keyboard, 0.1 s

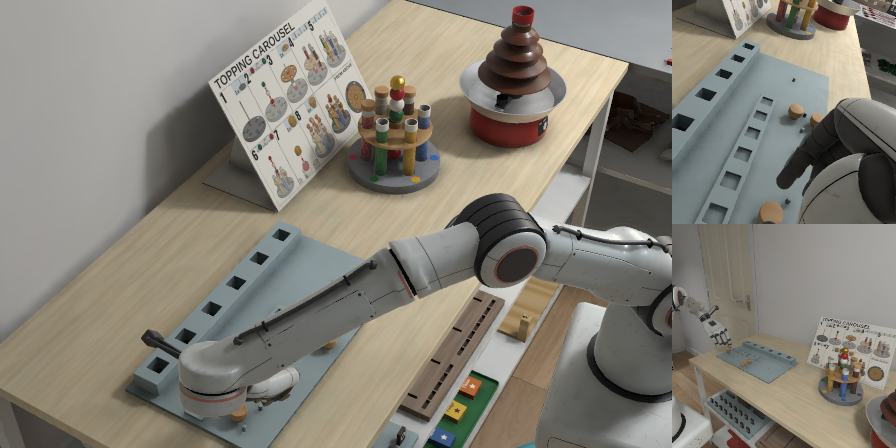R -156 1210 988, -24 95 18, 58 -1 81, 22, tips 21 36 176, 22 98 179, 9 62 105, -14 57 93, -30 56 84. Base. Camera 1290, 0 66 76, 100 0 0

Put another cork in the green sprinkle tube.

> d3 f8 w3
